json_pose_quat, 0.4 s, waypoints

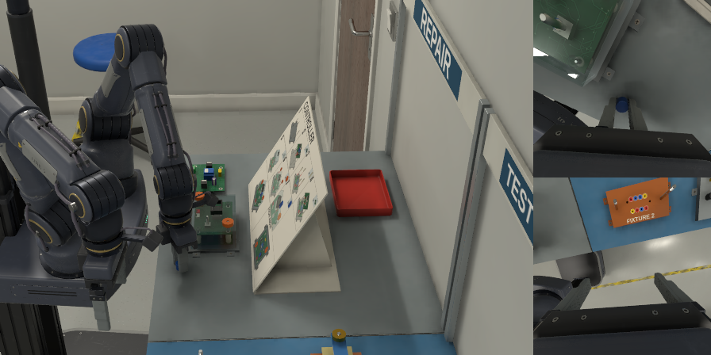R 251 -497 1066, 0 0 -100, 0 -100 0, 110. L 302 -153 865, 1 0 -100, 53 -85 0, 21. Base. Camera 596 -1493 2002, -6 83 -55, 100 7 0
{"right": {"position": [0.251, -0.497, 1.066], "rotation": [0.000, -1.000, 0.000, 0.000], "gripper": 0.110}, "left": {"position": [0.302, -0.153, 0.865], "rotation": [0.002, 0.961, 0.276, 0.002], "gripper": 0.021}, "base": [0.000, 0.000, 0.000]}

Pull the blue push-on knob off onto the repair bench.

{"left": {"position": [0.303, -0.153, 0.865], "rotation": [0.002, 0.961, 0.276, 0.003], "gripper": 0.034}}
